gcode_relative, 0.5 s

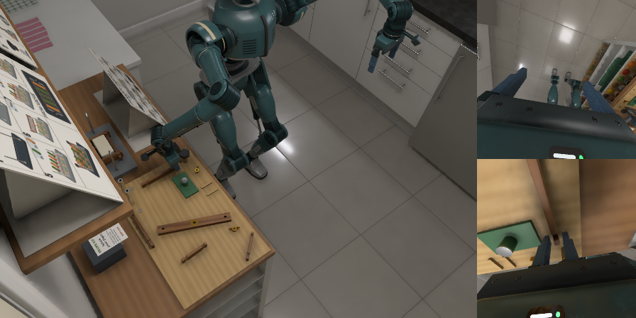R 198 -510 36, 2 18 -98, -100 9 0, 24. L 540 209 391, 0 0 -100, 0 -100 0, 110. Base. Camera 1082 -952 1403, -44 39 -81, 65 76 1

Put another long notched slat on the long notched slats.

T1 G91 G1 X1.0 Y0.1 Z-0.2 A0.0 B0.0 C0.0 S0.0
